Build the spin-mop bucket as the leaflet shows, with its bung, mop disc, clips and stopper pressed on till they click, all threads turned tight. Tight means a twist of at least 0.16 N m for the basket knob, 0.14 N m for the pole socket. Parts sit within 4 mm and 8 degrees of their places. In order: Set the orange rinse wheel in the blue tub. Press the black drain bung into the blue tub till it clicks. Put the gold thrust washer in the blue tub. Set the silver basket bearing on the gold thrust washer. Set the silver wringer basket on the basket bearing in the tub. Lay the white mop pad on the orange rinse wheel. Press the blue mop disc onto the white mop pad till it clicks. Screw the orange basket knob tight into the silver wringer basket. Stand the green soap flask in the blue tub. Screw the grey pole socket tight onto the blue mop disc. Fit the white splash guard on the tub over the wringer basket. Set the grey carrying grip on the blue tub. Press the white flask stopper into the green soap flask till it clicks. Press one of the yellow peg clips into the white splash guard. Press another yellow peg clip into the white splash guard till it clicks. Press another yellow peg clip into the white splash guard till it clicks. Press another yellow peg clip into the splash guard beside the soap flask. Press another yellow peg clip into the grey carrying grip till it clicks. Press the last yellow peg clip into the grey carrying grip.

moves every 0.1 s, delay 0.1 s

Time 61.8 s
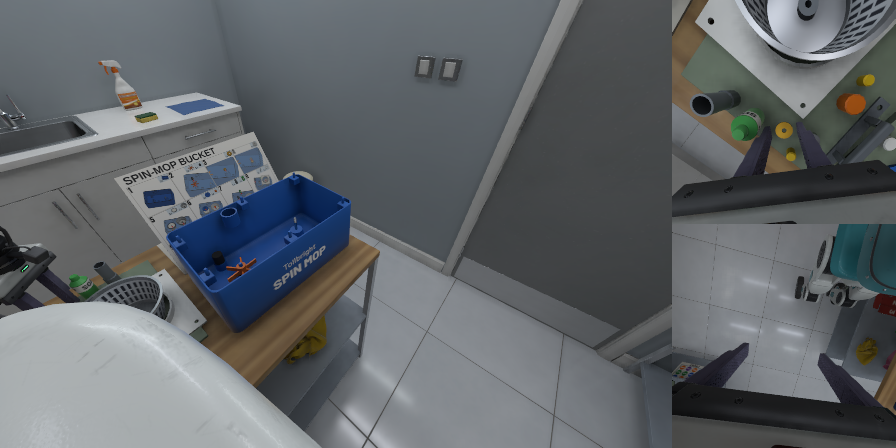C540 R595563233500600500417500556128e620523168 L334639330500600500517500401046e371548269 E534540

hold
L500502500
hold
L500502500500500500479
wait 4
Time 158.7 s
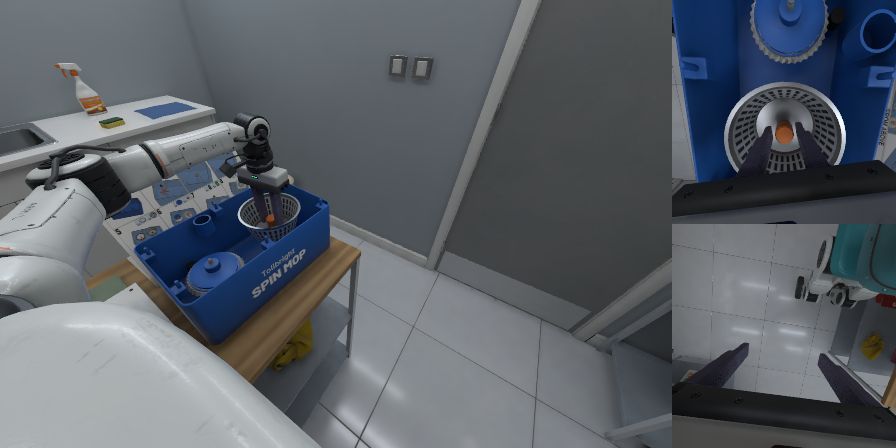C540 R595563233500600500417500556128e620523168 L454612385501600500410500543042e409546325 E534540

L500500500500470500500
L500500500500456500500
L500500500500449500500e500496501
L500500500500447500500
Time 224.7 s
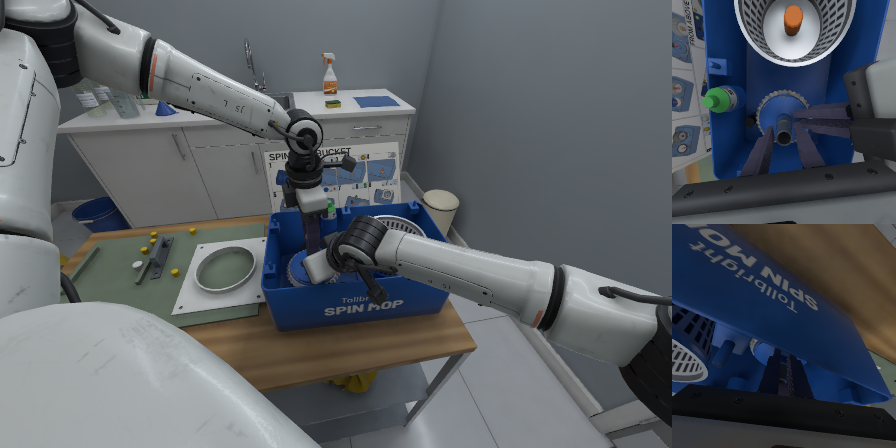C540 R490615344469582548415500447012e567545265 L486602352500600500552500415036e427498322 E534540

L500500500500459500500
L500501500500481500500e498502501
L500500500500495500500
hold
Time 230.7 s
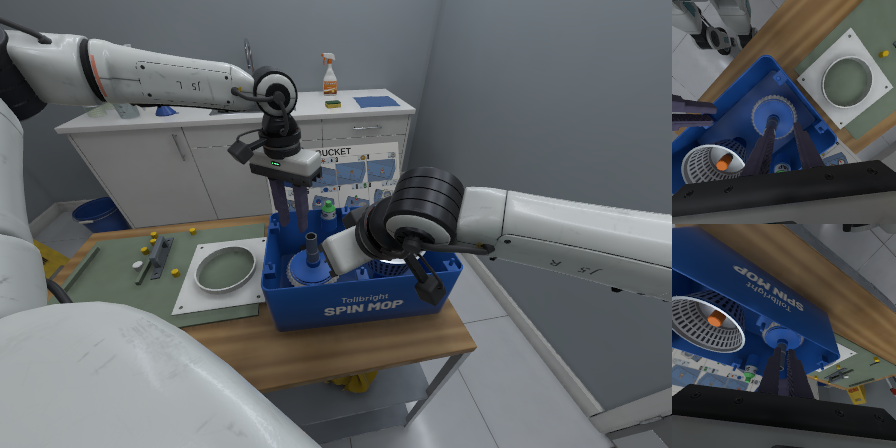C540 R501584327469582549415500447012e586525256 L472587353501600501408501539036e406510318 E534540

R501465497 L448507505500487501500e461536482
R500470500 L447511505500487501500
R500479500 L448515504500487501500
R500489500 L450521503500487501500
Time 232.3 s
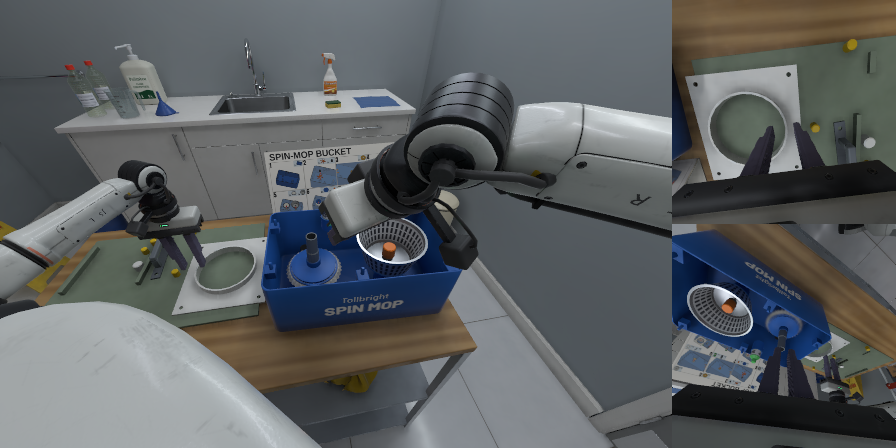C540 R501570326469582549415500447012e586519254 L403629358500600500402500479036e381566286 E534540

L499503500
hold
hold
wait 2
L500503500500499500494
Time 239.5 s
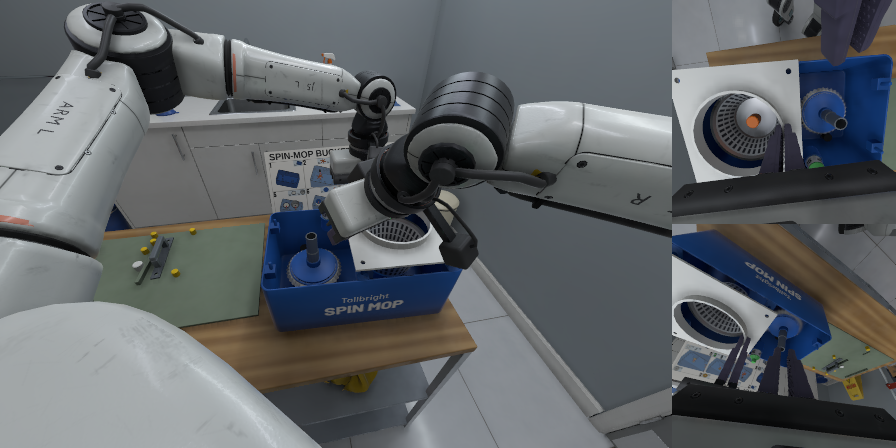C540 R501570326469582548415500447012e586519254 L514589354500600500402500481004e444508330 E534540

L500505500
L500505500
L500505500
L500505500
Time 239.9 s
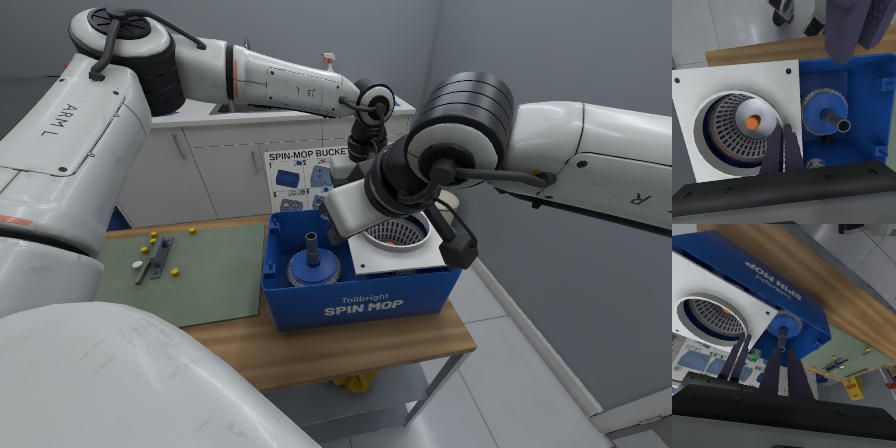C540 R501570326469582548415500447012e586519254 L514592354501600500402501481004e444509330 E534540

L500505500
L500505500
L500505500e499505502
L501504500e499505502
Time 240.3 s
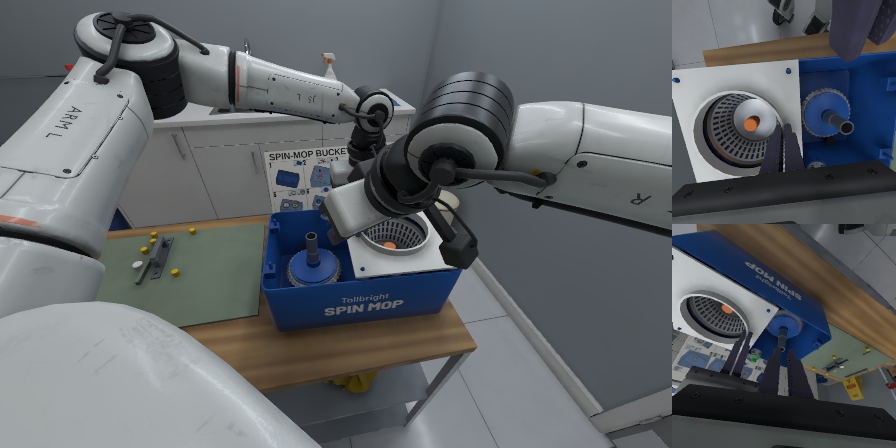C540 R501570326469582549415500447012e586519254 L514595354501600500402501481004e445511331 E534540

L500502500
L500500500
hold
hold
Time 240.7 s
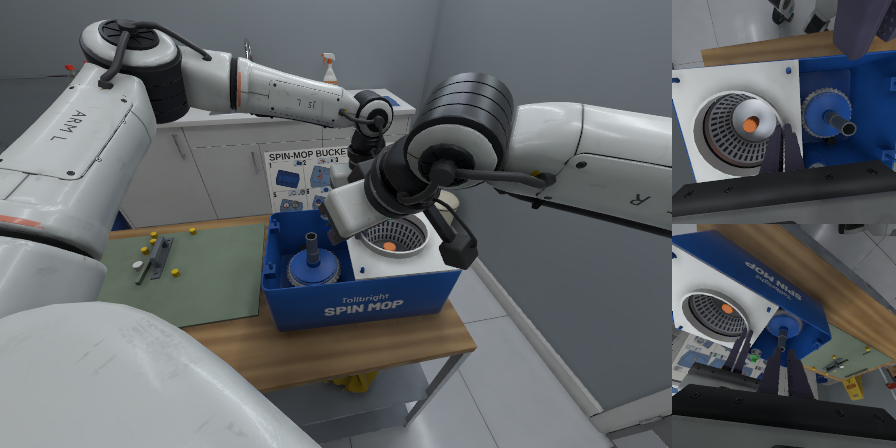C540 R501570326469582549415500447012e586519254 L514596354501600500402501481004e444511331 E534540

L500500500500499500525
hold
hold
hold
hold
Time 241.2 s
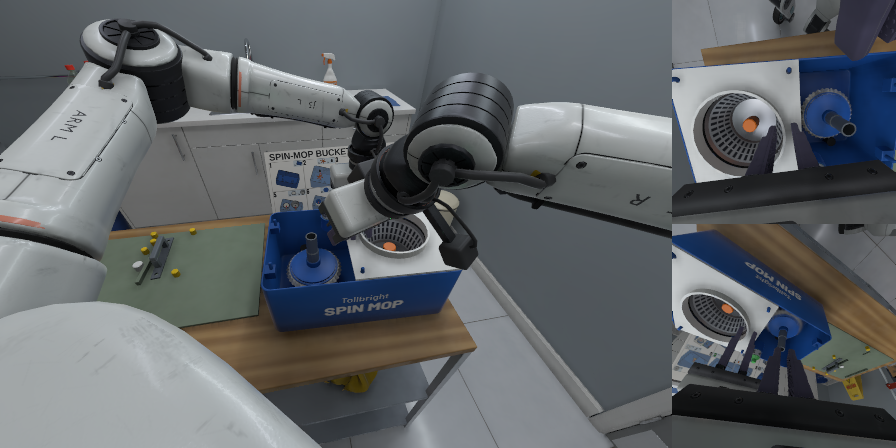C540 R501570326469582549415500447012e586519254 L514596354501600500402501481029e445511331 E534540

hold
L500498500
L500493500
L498486500500499500500
L493479501500496500500
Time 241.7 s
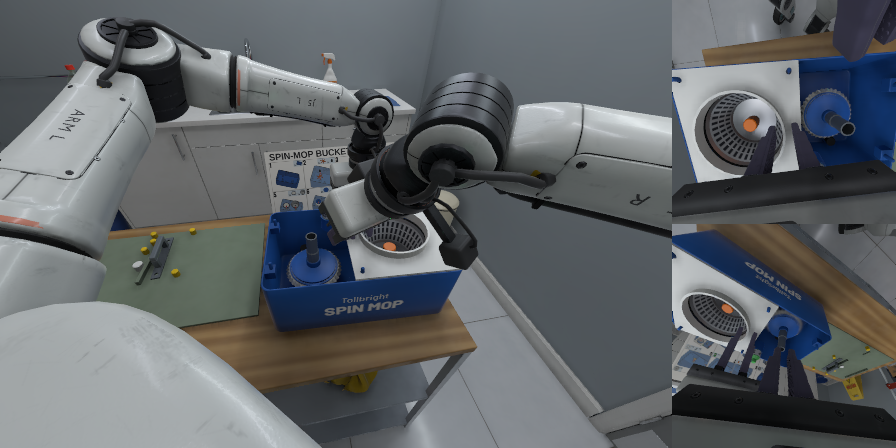C540 R501570326469582548415500447012e586519254 L514592354501600500402501480029e444510331 E534540

L486478502500491500500
L478485503500487500500
L474494504500484500500
L472499504500482500500
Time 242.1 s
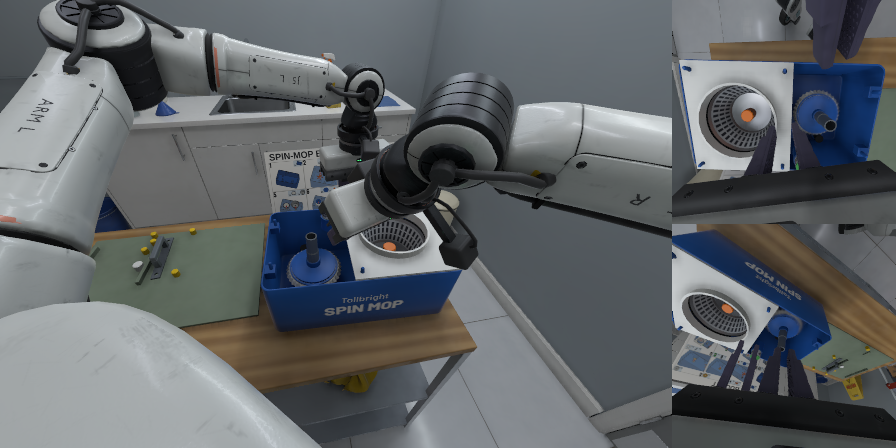C540 R501570326469582549415500447012e586519254 L507586355501600501406501465029e435507329 E534540

L472500504499482500500e476503496
L472500504499482501500e476505496
L471500504500482501500
L471501504500482501500
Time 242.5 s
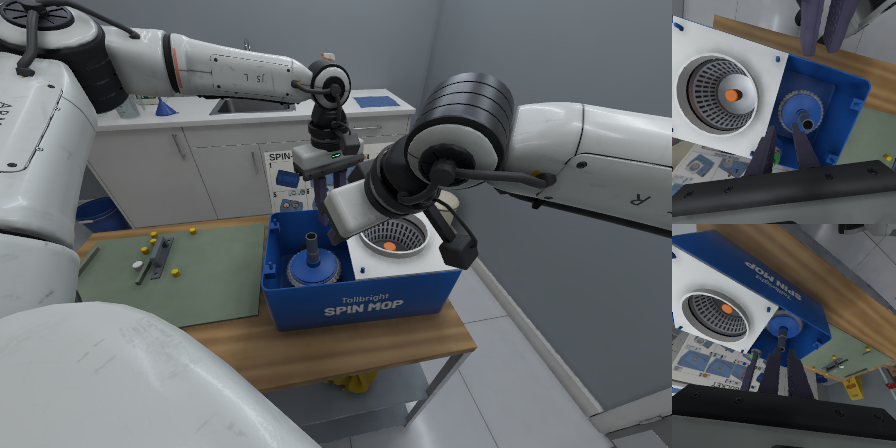C540 R501570326469582549415500447012e586519254 L493586357501600500422501438029e424508326 E534540

L472501504500482500500
L472501504500483500500
L471501505500483500500
L471501504500482501500
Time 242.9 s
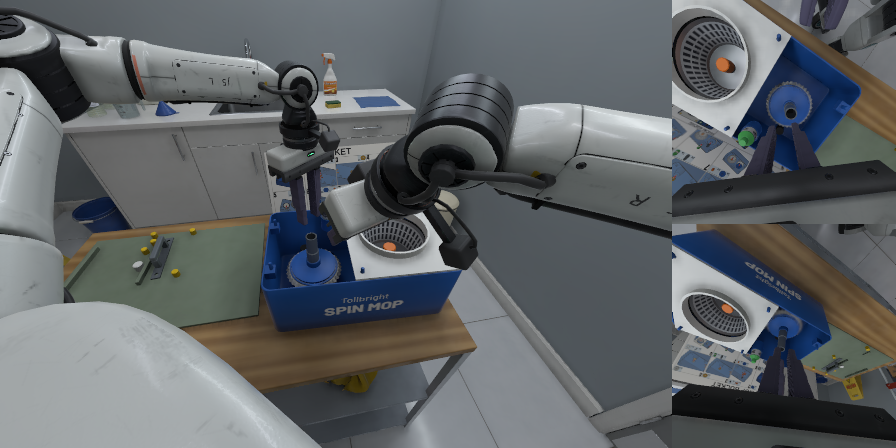C540 R501570326469582548415500447012e586519254 L482586359501600501439501421029e414511323 E534540

L472501504500482501500
L472500504500483500500
L472501504499482500500e480514492
L472501504499482501500
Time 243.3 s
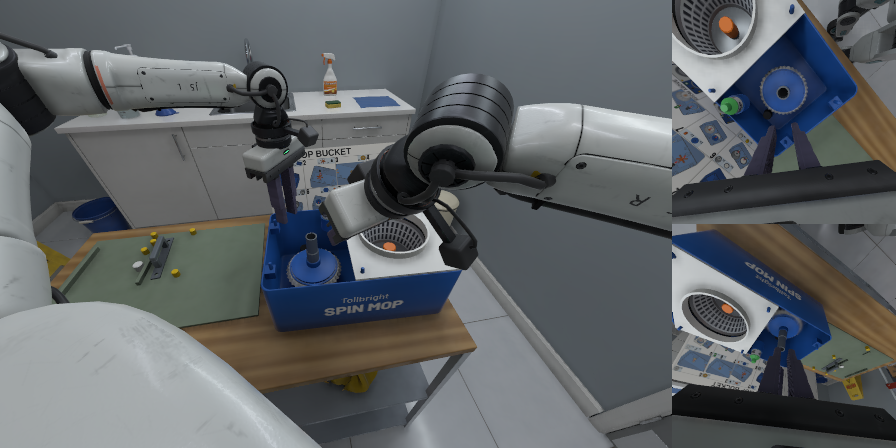C540 R501570326469582548415500447012e586519254 L469586361501600501463501407029e404515319 E534540

L471503504500482501500
L472503504500483501500
L472505504500483500500
L471506505500482500500
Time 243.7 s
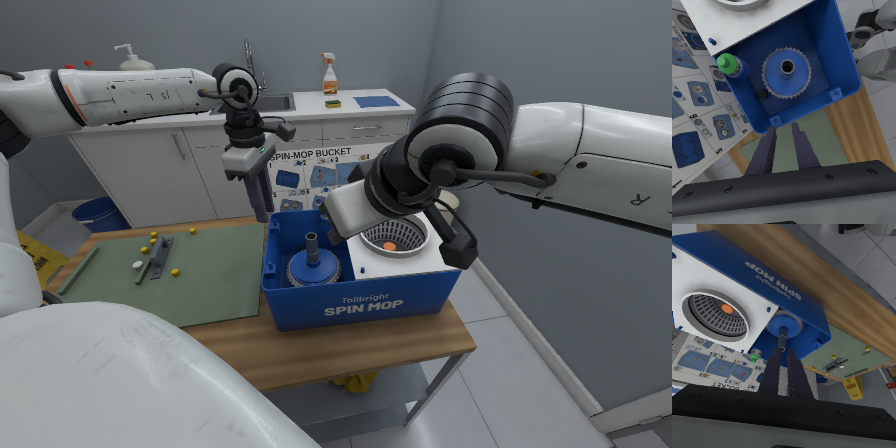C540 R501570326469582549415500447012e586519254 L456588363501600500489500401029e397521315 E534540

L471508504500482501500
L472509504500482501500
L472511505500482500500
L472511504500482500500
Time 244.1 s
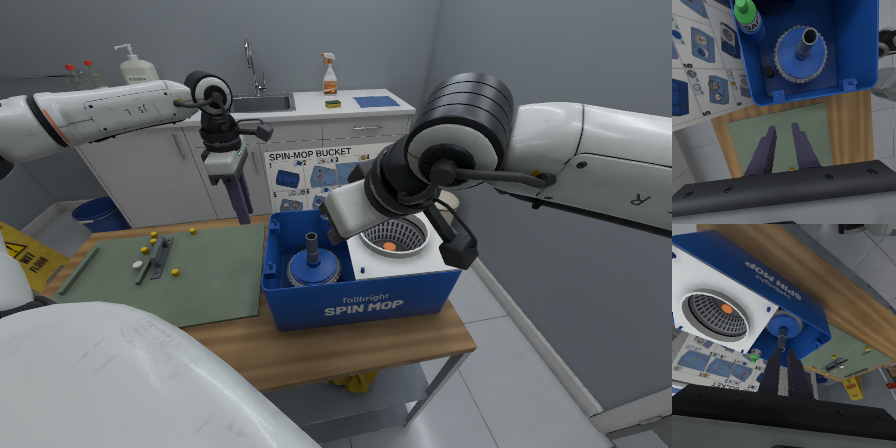C540 R501570326469582549415500447012e586519254 L444592364501600500518500402029e390529310 E534540

L472510504500483501500
L471511504500483501500
L472511505500482500500
L472511504500482500500
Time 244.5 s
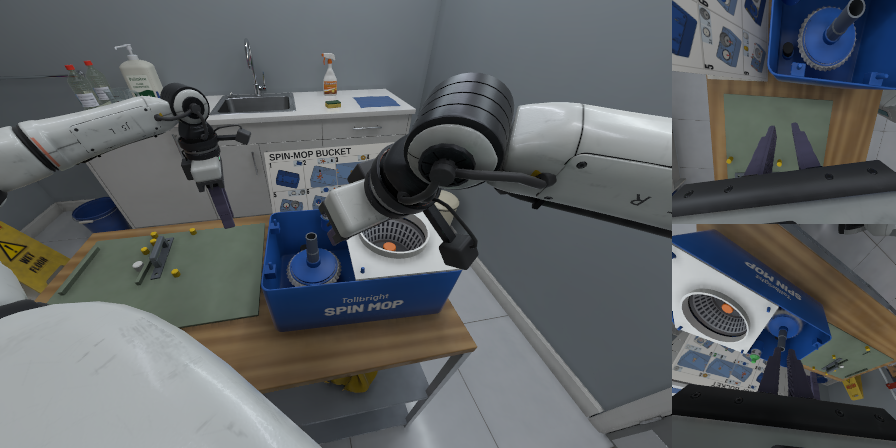C540 R501570326469582549415500447012e586519254 L429597367501600500547500412029e386538305 E534540

L472510504500482501500
L472510504500482501500
L472511504500483501500
L471511504500483501500
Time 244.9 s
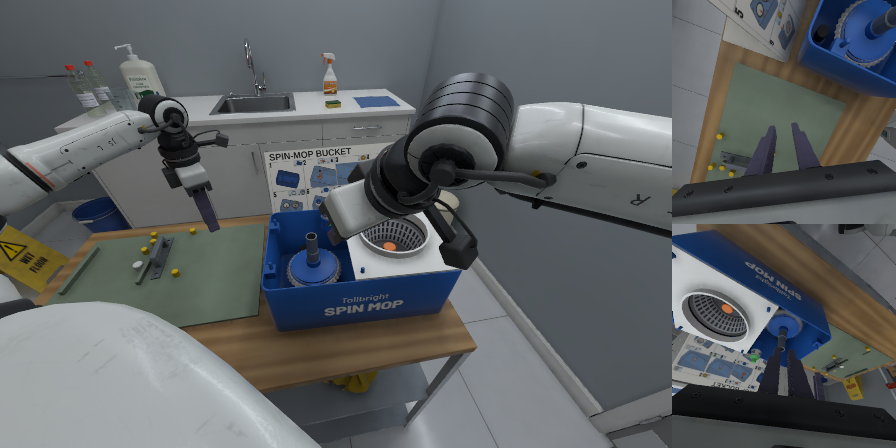C540 R501570326469582549415500447012e586519254 L417602368501600500569499428029e384545302 E534540

L471511504500482500500e496509492
L472511504500482500500
L472511505500482501500
L472510505500482501500
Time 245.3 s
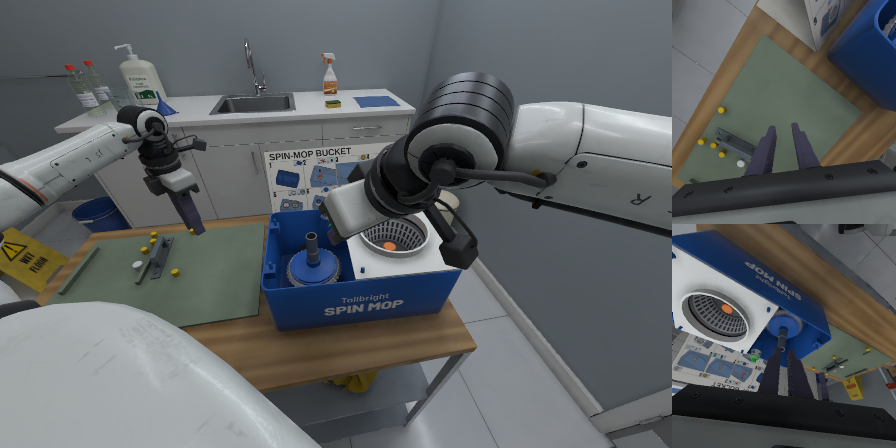C540 R501570326469582549415500447012e586519254 L406606370501600500585499447029e383549299 E534540

L471511504500483501500
L472510504501483500500
L472510504501482500500
L472511505500482501500
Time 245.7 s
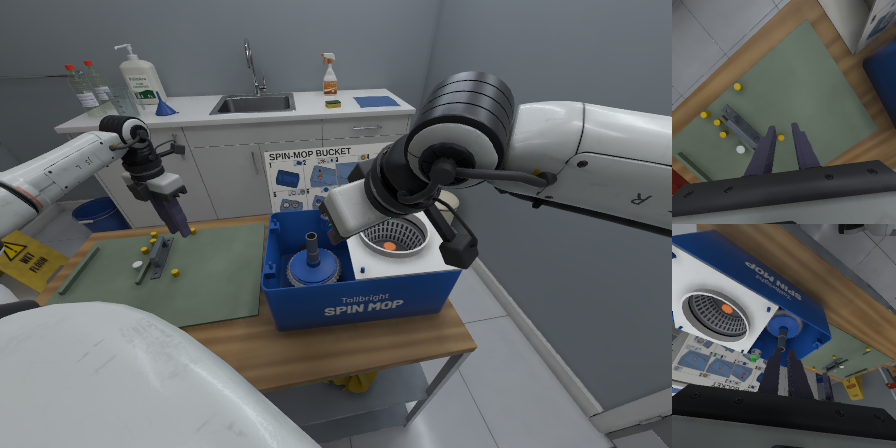C540 R501570326469582549415500447012e586519254 L393611372501600500596499472029e382551298 E534540

L472511505500482501500
L472510504500482500500
L472511504500483500500
L472511505500483501500
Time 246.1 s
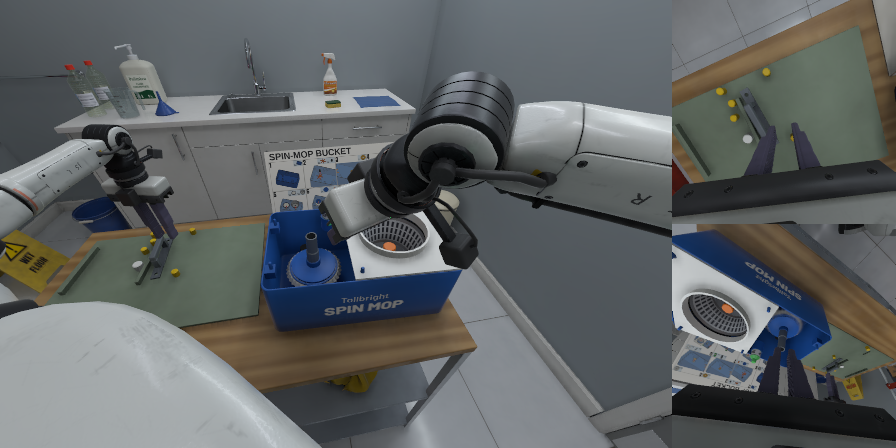C540 R501570326469582549415500447012e586519254 L380616374501600500600499500029e383549299 E534540

L475511504500484501500
L479511503501487500500
L484510503501490500500
L491509502500494501500
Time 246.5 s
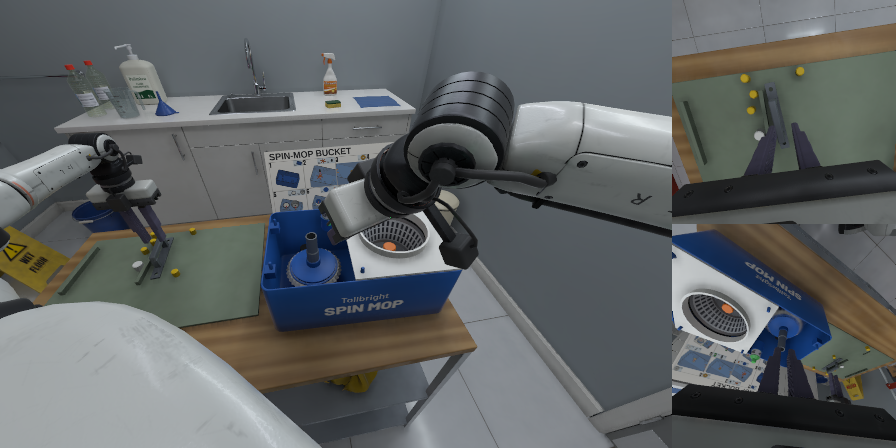C540 R501570326469582549415500447012e586519254 L370621375501600500598499522029e384546302 E534540

L496506502500498501500
hold
hold
hold
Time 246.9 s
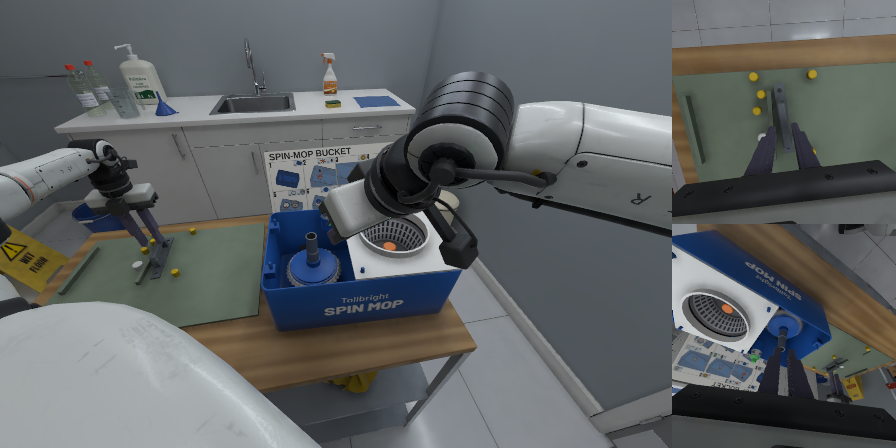C540 R501570326469582549415500447012e586519254 L368623376500600500597500526029e385545303 E534540

hold
hold
L500503500
L501507500e501494502
L501512500e503488506
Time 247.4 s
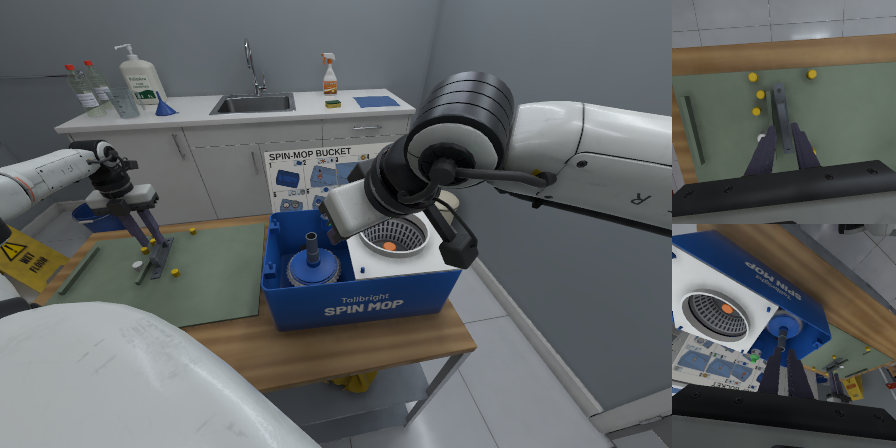C540 R501570326470582549415500447012e586519254 L369624376500600500597500525029e385544304 E534540

L501516500e506480510
L499513500e508480512
L498508500e508486510
L500504501
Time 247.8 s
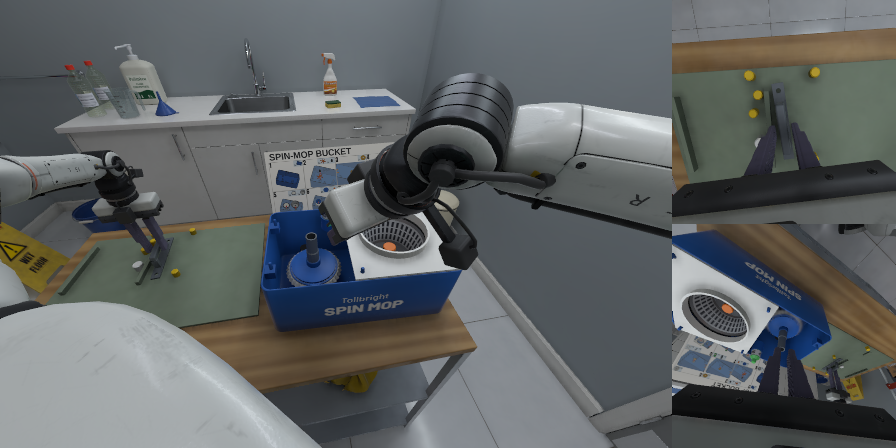C540 R501570326469582548415500447012e586519254 L368630375500600500597500525029e388536308 E534540

hold
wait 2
L500500500500500500481
hold
hold
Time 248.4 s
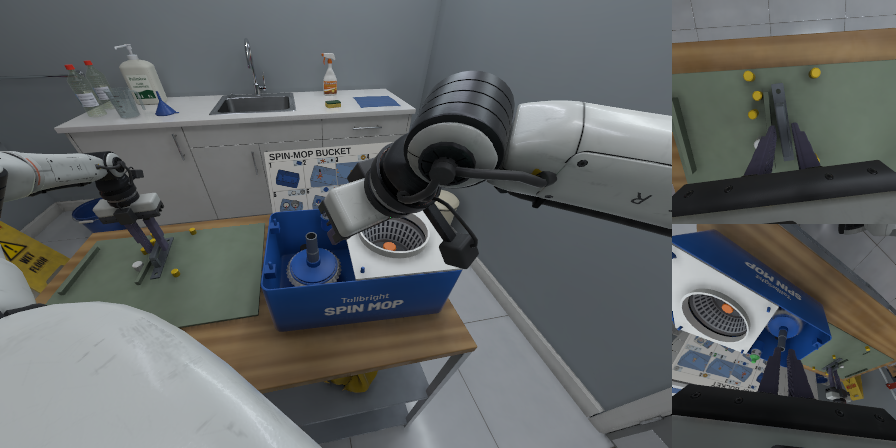C540 R501570326469582549415500447012e586518254 L368630376500600500597500525029e389535309 E534540

hold
hold
hold
L500497500
